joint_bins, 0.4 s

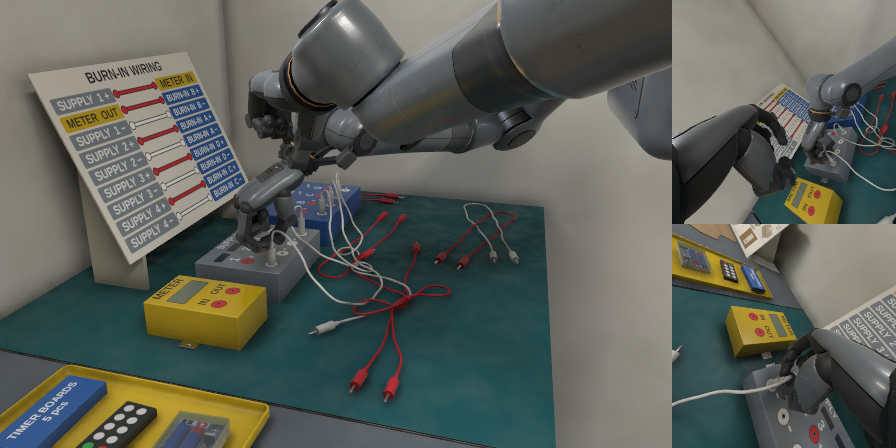R joints 33 27 -47 97 31 -60 18, 589 -6 71, 2 1 -100, 78 63 2, 0, tips 13 45 104, 24 48 104, 6 45 63, -14 43 56. L joints 34 92 -55 137 25 -13 56, 502 119 260, 30 -33 -89, -63 64 -45, 7, tips 17 -30 108, 25 -63 109, 6 -44 75, -13 -40 66. Torso joints 701. Base. Camera 253 761 424, 26 -90 -35, -96 -28 0

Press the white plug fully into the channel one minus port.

128 128 128 128 128 128 128 0 127 126 130 128 128 129 128 127 130 128 127 130 128 128 128 128 128 128 128 20 128 128 128 128 128 128 128 128 128 128 128 128 128 128 128 128
